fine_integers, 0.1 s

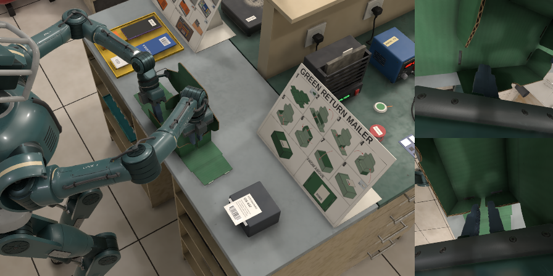R 556 -112 925, 1 0 -100, 98 22 1, 16. L 478 35 894, 2 -47 -88, 19 -86 47, 0. Base. Camera 247 -1022 2278, 21 54 -82, 93 -38 -1
55635,-11237,92539,19569,24514,72,1577,47796,3464,89407,26350,2558,-318,0,0,0,0

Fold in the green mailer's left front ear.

55621,-11322,91428,19617,24561,-46,1830,48529,4468,89805,26312,2574,-378,32,-3,2,1
